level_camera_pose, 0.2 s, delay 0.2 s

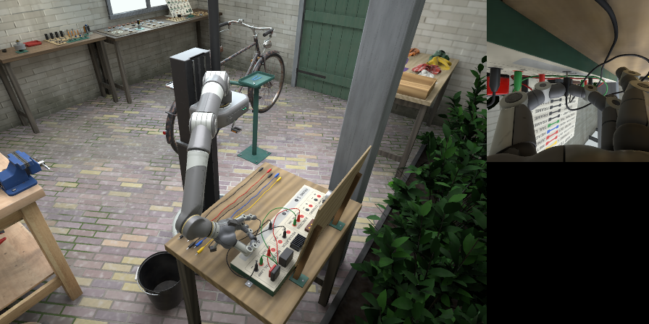R 50 976 818, 83 53 20, -22 -4 98, 4, tips 0 -17 158, 30 95 176, 0 11 161, -30 94 176. Base. Camera 1039, 0 59 81, 100 -1 0
R512744455583553520478496598004t500500500i500500500m500500500r500500500 B500500500

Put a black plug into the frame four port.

R512746455582553520478496598000t500516490i500499501m500477484
